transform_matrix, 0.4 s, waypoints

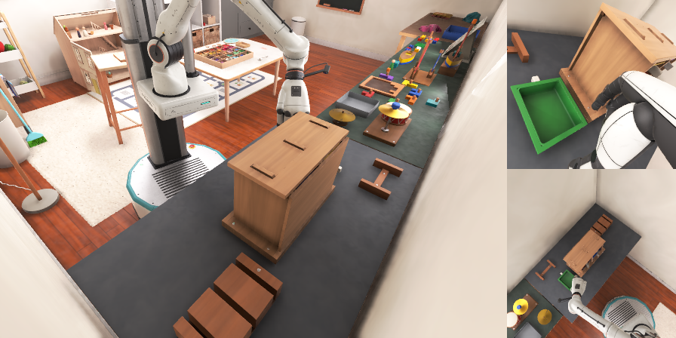R 679 219 94, 6 3 -100, 77 -64 2, 71, tips 21 3 177, 21 129 178, 9 62 105, -14 57 93, -31 55 84. Base. Camera 1220 -412 632, -58 48 -66, 59 81 6
matrix: 0.641 0.765 0.058 0.679 0.765 -0.644 0.033 0.219 0.063 0.023 -0.998 0.094; gripper: 0.071; thumb: 0.021 0.003 0.177; index: 0.021 0.129 0.178; middle: 0.009 0.062 0.105; ring: -0.014 0.057 0.093; little: -0.031 0.055 0.084
base: 0.000 0.000 0.000

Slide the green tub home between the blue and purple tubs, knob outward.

matrix: 0.404 0.915 0.009 0.743 0.915 -0.404 0.008 0.256 0.011 0.005 -1.000 0.086; thumb: 0.021 0.004 0.177; ring: -0.014 0.058 0.093; little: -0.030 0.056 0.084
